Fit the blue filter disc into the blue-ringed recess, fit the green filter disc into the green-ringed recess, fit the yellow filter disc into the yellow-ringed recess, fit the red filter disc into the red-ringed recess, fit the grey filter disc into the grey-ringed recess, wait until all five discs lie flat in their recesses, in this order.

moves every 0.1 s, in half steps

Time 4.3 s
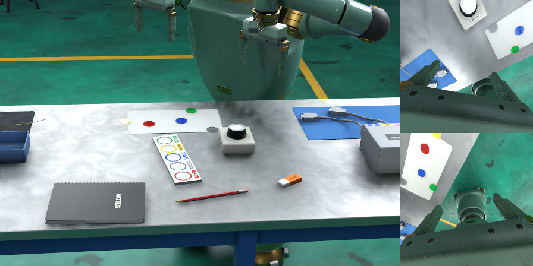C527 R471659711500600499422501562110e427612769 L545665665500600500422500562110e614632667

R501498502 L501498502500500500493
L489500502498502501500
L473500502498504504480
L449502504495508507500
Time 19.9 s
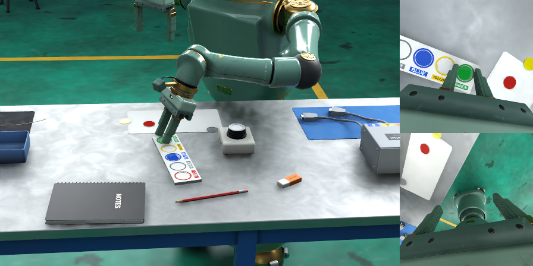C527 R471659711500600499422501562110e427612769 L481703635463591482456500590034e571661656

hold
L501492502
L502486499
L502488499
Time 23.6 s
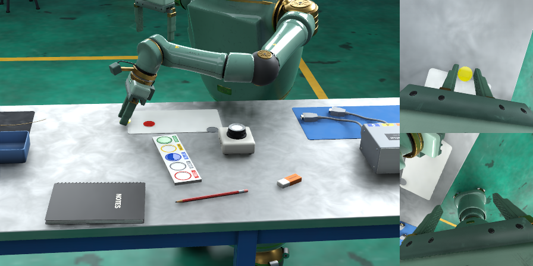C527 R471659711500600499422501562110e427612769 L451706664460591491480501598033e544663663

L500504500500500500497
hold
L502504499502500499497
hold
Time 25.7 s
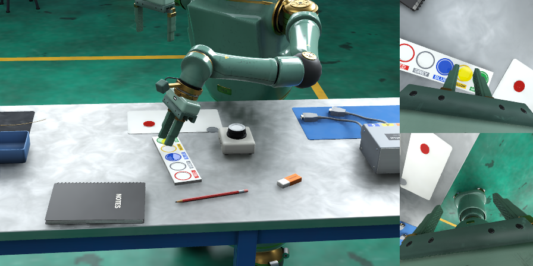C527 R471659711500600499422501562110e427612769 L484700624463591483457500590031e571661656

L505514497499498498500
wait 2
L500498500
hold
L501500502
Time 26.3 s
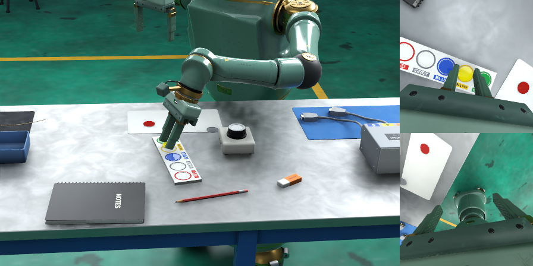C527 R471659711500600499422501562110e427612769 L484701624463591482457500590031e571661656

L501504502
L503510501
L502510499
L502506499500500500503
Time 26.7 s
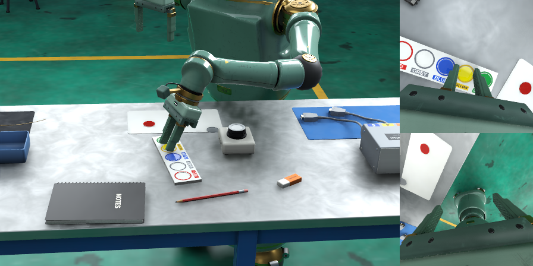C527 R471659711500600499422501562110e427612769 L484703624463591482457500590031e572662656

hold
L501498502
L500498504
L500498507
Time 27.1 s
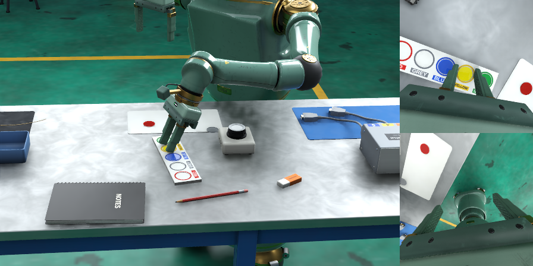C527 R471659711500600499422501562110e427612769 L484703624463591482457500590034e572662656

L499500505
L499498503
L500492500
L502486499
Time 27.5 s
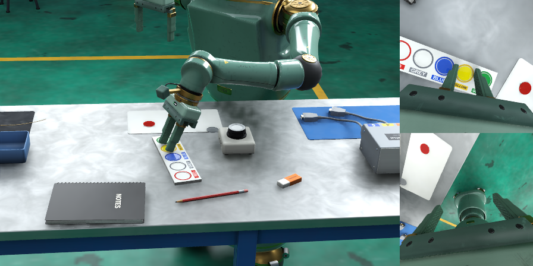C527 R471659711500600499422501562110e427612769 L484703624463591482457500590034e572662656

hold
hold
L501498502
hold
L501496502500498500504
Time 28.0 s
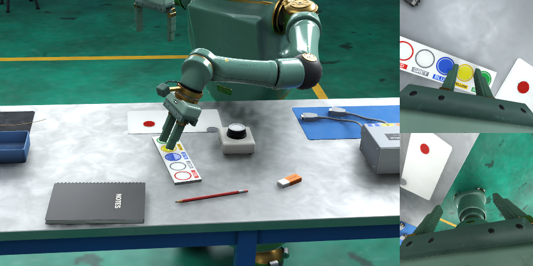C527 R471659711500600499422501562110e427612769 L484702624463591482457500590034e572662656

L499488503
L496478509
L489468525500496500500
L482464545500494500500
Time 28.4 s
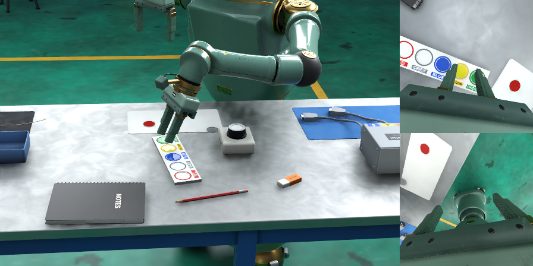C527 R471659711500600499422501562110e427612769 L482697628464591481454500589038e571660656

L471468570500492500500
L463478591500492500500e473474502
L459492600500490500500
L461504599500490500500
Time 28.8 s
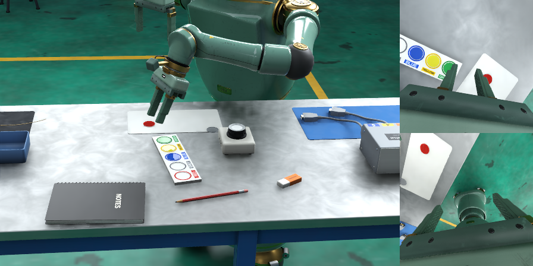C527 R471659711500600499422501562110e427612769 L474694646465591478448500586038e566655656

L465520587500492500500
L471528570500492500500
L481530546
L490528527502498499500
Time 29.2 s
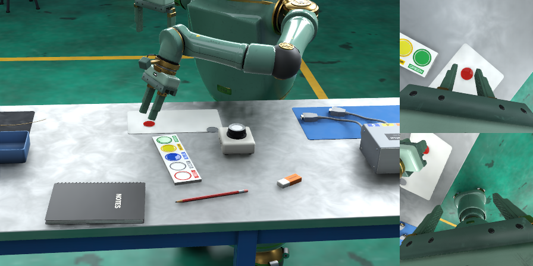C527 R470659711500600499422501562110e427612769 L469699659466591477444501583038e558656658

L498522513502498499500
L500514504
L501506502
hold
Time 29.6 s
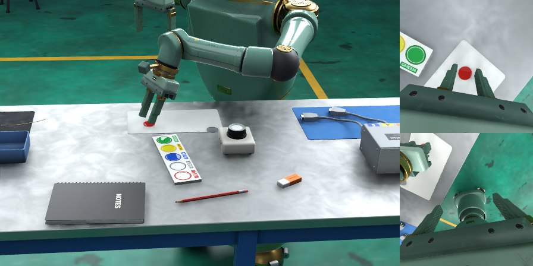C527 R470659711500600499422501562110e427612769 L469702660467591477443500583038e557657658

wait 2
L501504502
L501510502
L501514502
L501512502
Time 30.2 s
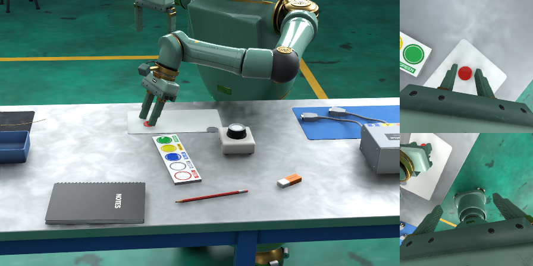C527 R470659711500600499422501562110e427612769 L469704660467591477443500582038e557659658

L501506502
L500502500
L500502500501500502497
hold
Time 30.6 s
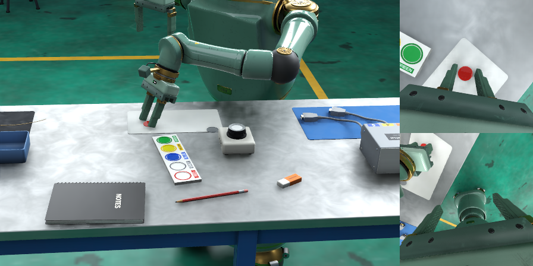C527 R471659711500600499422501562110e427612769 L469705660466591477443500582035e557659658

L501502502500500500497
hold
L499502503500500500497
hold
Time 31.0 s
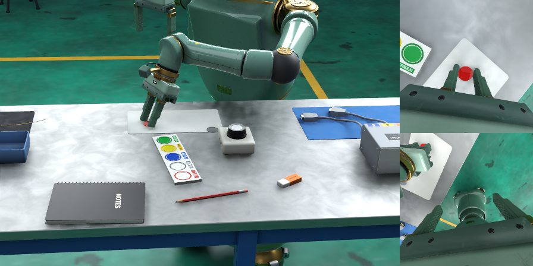C527 R471659711500600499422501562110e427612769 L469705660466591476443500582031e557659658

hold
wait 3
L502492499
L503482494
L508466477
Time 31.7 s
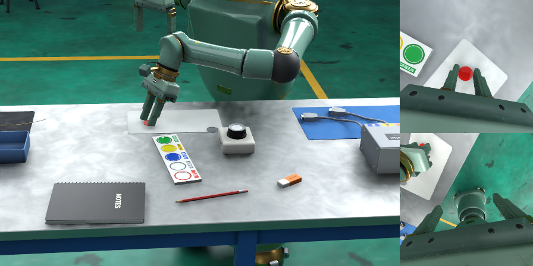C527 R470659711500600499422501562110e427612769 L469704659466591477443500582031e558658658

L515460459
L525460432
L532466412
L536474403
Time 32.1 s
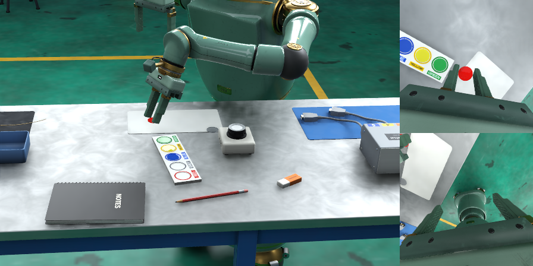C527 R471659711500600499422501562110e427612769 L474696646466591477443500582031e563655657

L538482402
L538488399
L538492399
L538496399
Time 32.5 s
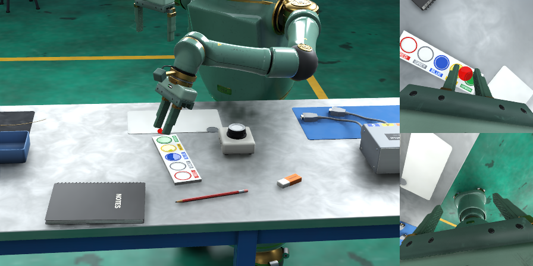C527 R471659711500600499422501562110e427612769 L482693625466591477444500583031e568655656

L538502399
L537506400
L536512403
L533518414
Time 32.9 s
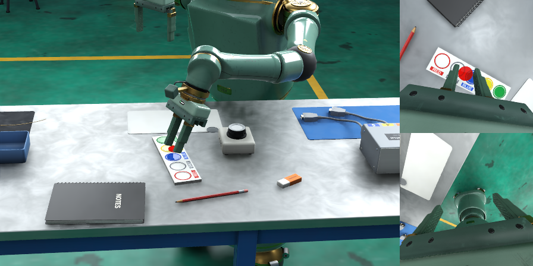C527 R471659711500600499422501562110e427612769 L489694606466591478444499583031e567656656

L526522429
L517522450
L511520471
L505518485
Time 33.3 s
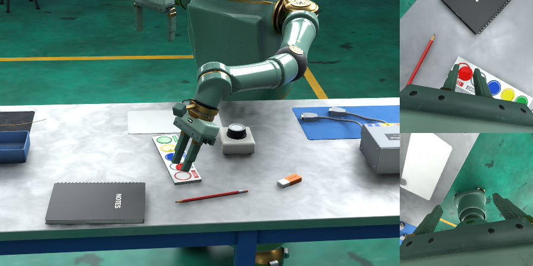C527 R470659711500600499422501562110e427612769 L494700592466591478444499583031e561657657

L503512494
hold
hold
hold
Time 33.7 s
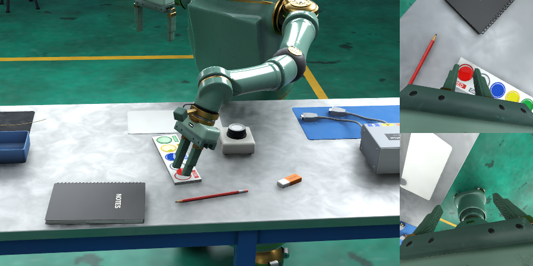C527 R471659711500600499422501562110e427612769 L495701591466591477443500582031e561658657

L500506500
L500512500
L500510500
L500504500500500500503
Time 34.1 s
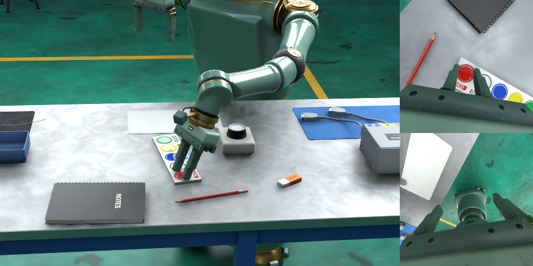C527 R471659711500600499422501562110e427612769 L495703591466591477443500582032e561659657

hold
hold
L499498503
L499498505
L499498505
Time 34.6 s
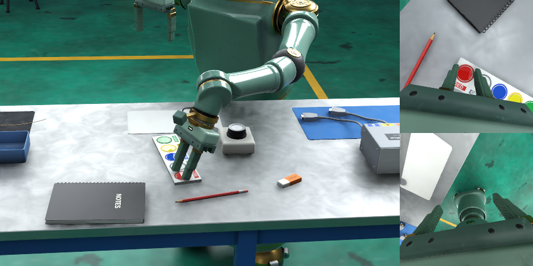C527 R471659711500600499422501562110e427612769 L494703591466591477443500582034e561659657

hold
L501492502
L500486500
L500488500
